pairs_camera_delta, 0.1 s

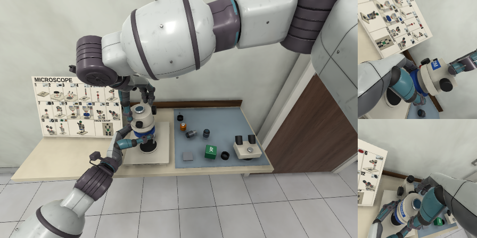R -149 -42 576, 1 73 68, 43 -62 65, 92, tips 21 1 154, 34 113 155, 9 113 155. L -153 54 651, 82 -37 43, 56 43 -71, 86, tips 20 -12 156, 34 -114 157, 9 -121 155. Base. Head -3 43. Camera 1350, 0 -73 -68

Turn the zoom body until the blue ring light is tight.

R: position x=+1 y=-3 z=-3 rotation rx=+0.0 ry=-18.2 rz=-16.2 grip=+8 thumb thumb_x=+0 thumb_y=-4 thumb_z=+0 index index_x=+0 index_y=+4 index_z=+0 middle middle_x=+0 middle_y=+5 middle_z=+0 | L: position x=+0 y=+1 z=+1 rotation rx=-0.2 ry=+0.0 rz=-0.1 grip=-15 thumb thumb_x=+2 thumb_y=-9 thumb_z=+1 index index_x=-2 index_y=+9 index_z=+1 middle middle_x=+0 middle_y=+1 middle_z=+0 | base forward=+0 left=+0 turn_left=+0.0
